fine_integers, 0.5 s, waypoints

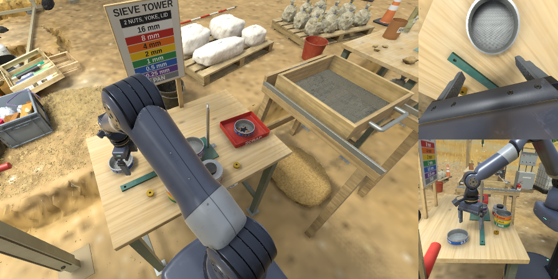R 600 119 72, -1 0 -100, 85 -53 -1, 110. Base. Camera 8 112 779, 55 -35 -76, -54 -84 0
60032,11870,7160,-27441,-15211,203,11000,0,0,0

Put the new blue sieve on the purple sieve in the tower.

65851,15548,5644,-27478,-15233,125,11000,-3,-3,-1
